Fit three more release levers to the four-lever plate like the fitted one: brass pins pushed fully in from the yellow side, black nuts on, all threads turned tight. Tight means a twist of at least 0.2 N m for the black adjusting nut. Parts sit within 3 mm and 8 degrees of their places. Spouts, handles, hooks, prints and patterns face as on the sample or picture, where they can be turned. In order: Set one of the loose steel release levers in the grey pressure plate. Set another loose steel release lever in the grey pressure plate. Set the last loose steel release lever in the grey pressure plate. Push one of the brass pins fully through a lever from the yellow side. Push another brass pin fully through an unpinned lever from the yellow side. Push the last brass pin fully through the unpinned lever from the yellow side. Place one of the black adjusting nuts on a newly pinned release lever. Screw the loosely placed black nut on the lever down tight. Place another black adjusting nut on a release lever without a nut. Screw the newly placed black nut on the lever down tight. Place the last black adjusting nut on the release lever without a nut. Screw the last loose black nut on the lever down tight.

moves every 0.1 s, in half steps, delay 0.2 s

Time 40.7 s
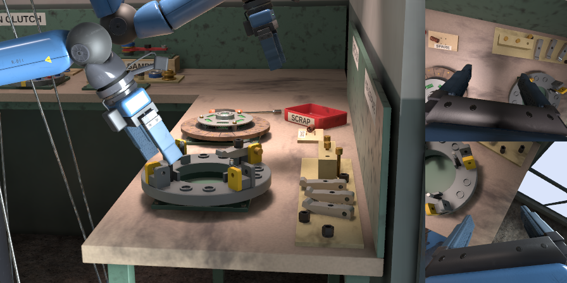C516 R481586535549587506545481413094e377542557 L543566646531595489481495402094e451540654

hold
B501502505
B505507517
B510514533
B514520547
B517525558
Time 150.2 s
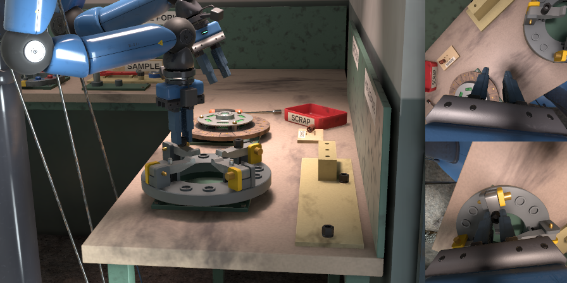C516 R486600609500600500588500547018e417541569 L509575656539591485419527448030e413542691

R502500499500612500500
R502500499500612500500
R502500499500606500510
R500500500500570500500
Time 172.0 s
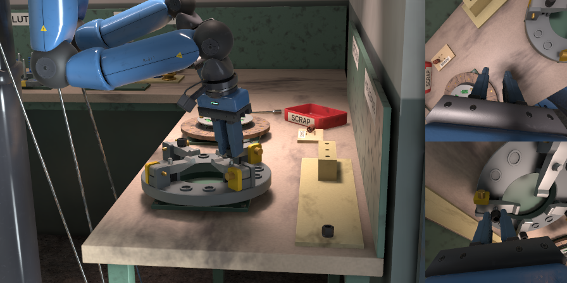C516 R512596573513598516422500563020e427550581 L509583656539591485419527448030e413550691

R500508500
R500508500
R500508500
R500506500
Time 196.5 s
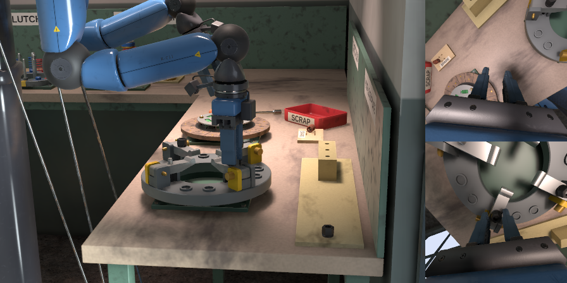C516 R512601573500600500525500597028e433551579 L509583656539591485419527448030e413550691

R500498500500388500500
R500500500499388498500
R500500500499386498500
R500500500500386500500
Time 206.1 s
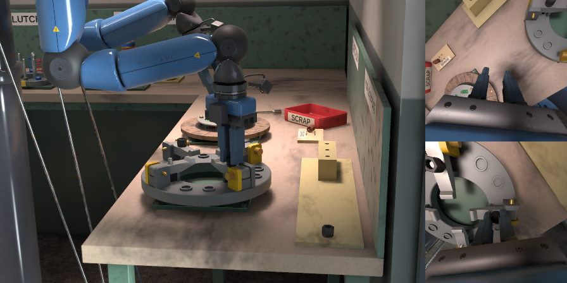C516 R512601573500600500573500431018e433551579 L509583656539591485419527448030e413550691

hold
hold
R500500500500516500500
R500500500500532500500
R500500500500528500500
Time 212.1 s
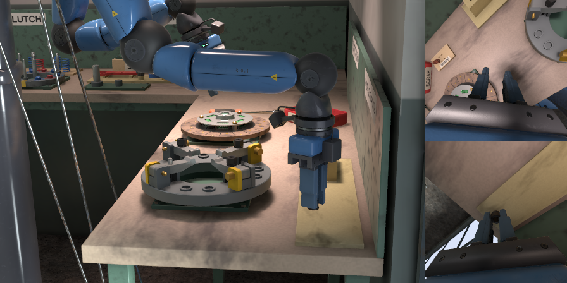C516 R545608534501600500556500583018e471542564 L509583656539591485419526448030e413550691

R436476546500400500500
R436478546498400501500
R436480546499402503500
R434480547501402502500
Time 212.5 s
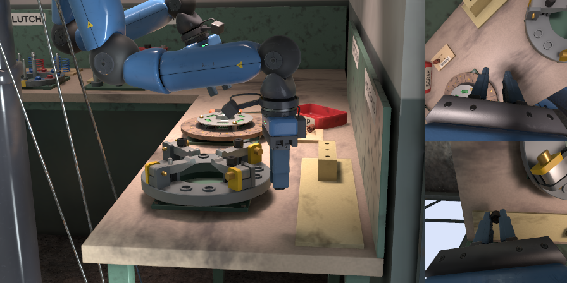C516 R531602543501600500484500599018e455548571 L509583656539591485419526448030e413550691

R436480546501400502500
R436482546500400500500
R436484546500402500500
R434486547501402502500
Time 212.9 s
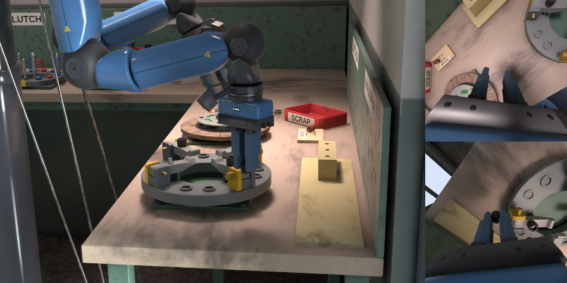C516 R518598552500600500426500568018e441550577 L509583656539591485419526448030e413550691

R434486547501402502500
R434488547500400500500
R434490547500400500500
R434494547501402502500
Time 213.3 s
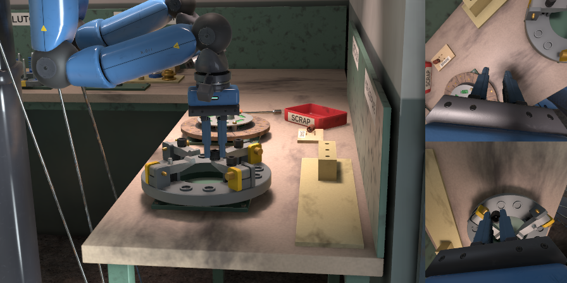C516 R502594563500600500401500489018e425550581 L509583656539591485419526448030e413550691

R437498543501406502500
R447506537500416500500
R459512529500430500500
R474518519501454502500
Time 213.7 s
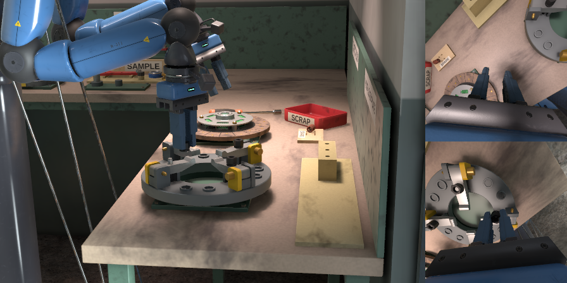C516 R487592573500600499435500424018e409547582 L509583656539591485419527448030e413550691

R489518508503478501500
R496512502502492499500
hold
hold
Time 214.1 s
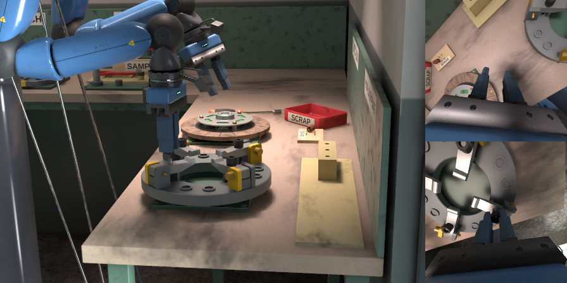C516 R481596578500600500467500406018e401544580 L509583656539591485419527448030e413550691

hold
R501500502
R503502505
R503504505500502500500
R501506502
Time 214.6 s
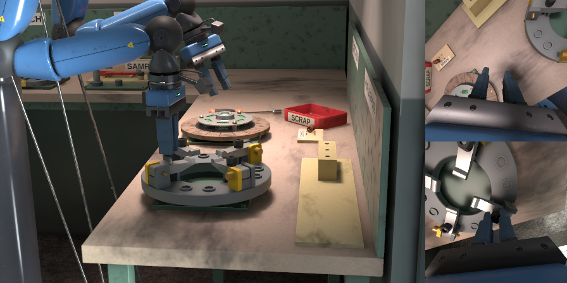C516 R480596578500600500468500405018e401544580 L509583656539591485419527448030e413550691

R500508500
R500508500
R500508500
R500508500
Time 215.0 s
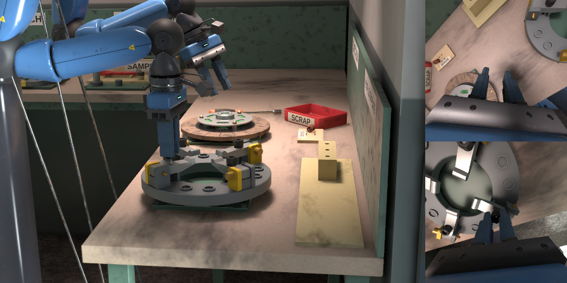C516 R481598578500600500467500406018e401544580 L509583656539591485419527448030e413550691

R500506500
hold
hold
R498502501500518500500
R500502500500542500500
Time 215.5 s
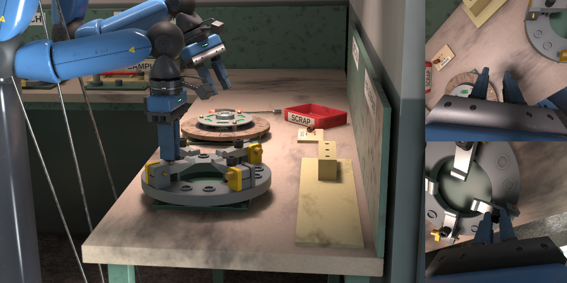C516 R481599578500600500467500406018e401544580 L509583656539591485419527448030e413550691

R500502500500572500500
R500502500500598500500
R500502500500610500500
R500502500500612500500
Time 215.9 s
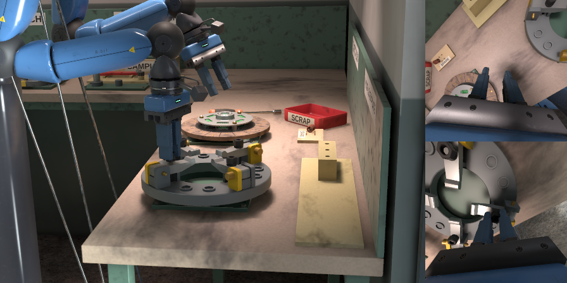C516 R481599578500600500447500415018e401544580 L509583656539591485419527448030e413550691

R500502500500614500500
R500502500500614500500
R500502500500612500500
R500502500500612500500
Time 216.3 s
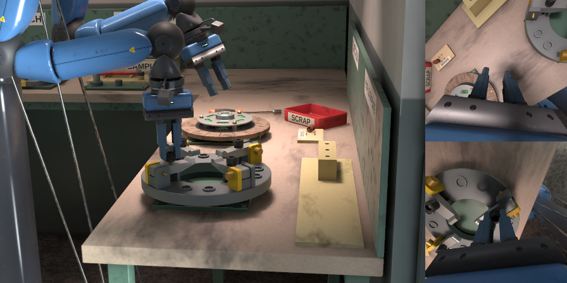C516 R481599578500600500400500492018e401544580 L509583656539591485419527448030e413550691

R500502500500612500500
R500502500500612500500
R500502500500612500500
R500502500500614500500
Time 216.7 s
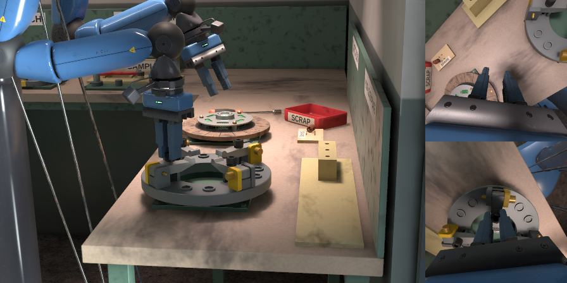C516 R481599578500600500428500570018e401544580 L509583656539591485419527448030e413550691

R500502500500614500500
R500502500500612500500
R500502500500612500500
R500502500500612500500
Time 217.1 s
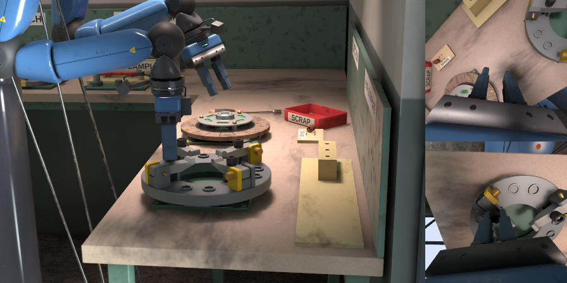C516 R481599578500600500495500600018e401544580 L509583656539591485419527448030e413550691

R500502500500614500500
R500502500500614500500
R500502500500612500500
R500502500500612500500
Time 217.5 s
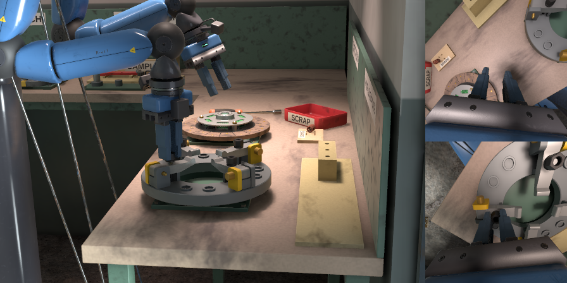C516 R481599578500600500579500562018e401544580 L509583656539591485419527448030e413550691

R500502500500614500500
R500502500500612500500
R500502500500612500500
R500502500500612500500
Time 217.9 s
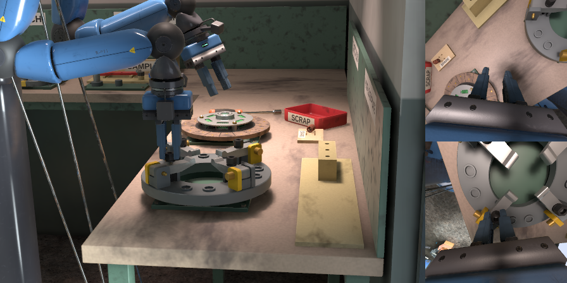C516 R481599578500600500598500481018e401544580 L509583656539591485419527448030e413550691

R500502500500612500500
R500502500500606500510
R500502500500570500500
R500502500500522500500
